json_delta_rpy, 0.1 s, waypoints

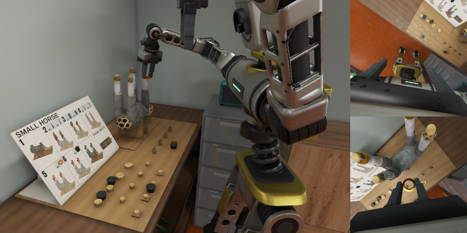R 403 -478 362, 16 -18 -97, -73 -68 0, 33. L 274 56 582, 0 0 -100, 0 -100 0, 110. Base. Camera 333 674 648, -6 -92 -40, -100 5 3

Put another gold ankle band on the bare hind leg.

{"right": {"position": {"x": 56.5, "y": 19.5, "z": 32.4}, "rotation": {"roll": -0.1, "pitch": -0.2, "yaw": -0.4}, "grip": 0.27}, "left": {"position": {"x": -0.4, "y": 0.2, "z": 0.0}}}
